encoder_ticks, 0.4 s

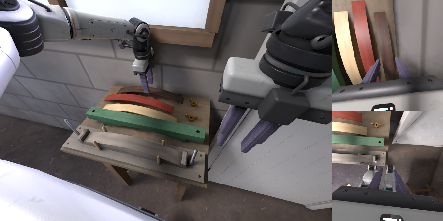R joints 147 21 -118 117 -42 70 -107, 319 -66 223, 0 0 -100, 0 -100 0, 37. L joints 106 31 -123 66 -71 68 -55, 618 273 69, 13 1 -99, 99 10 13, 55. Torso joints 286. Base. Head 18 48. Camera 145 25 473, 63 21 -74, 32 -95 0
3716,2287,701,3374,1572,2840,825,37,3259,2402,649,2796,1240,2825,1417,55,286,0,0,2048,2258,2594

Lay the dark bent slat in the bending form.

3716,2287,701,3374,1572,2839,825,37,3232,2395,647,2782,1232,2805,1415,55,286,0,0,2048,2258,2593
